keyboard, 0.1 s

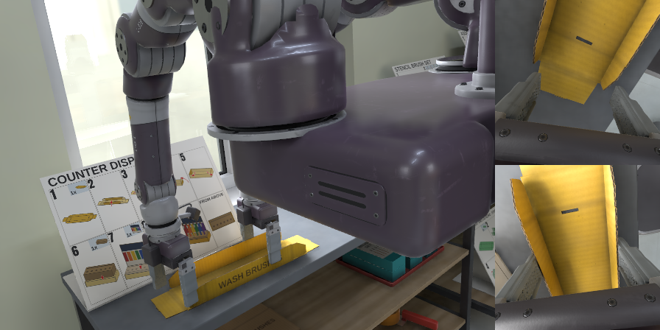R -20 467 869, -1 100 1, 56 1 -83, 94. L -199 465 730, 0 100 0, 73 0 -69, 94. Base. Camera 502, -3 29 96, 99 11 0

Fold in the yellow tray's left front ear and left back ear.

L> a4 w7
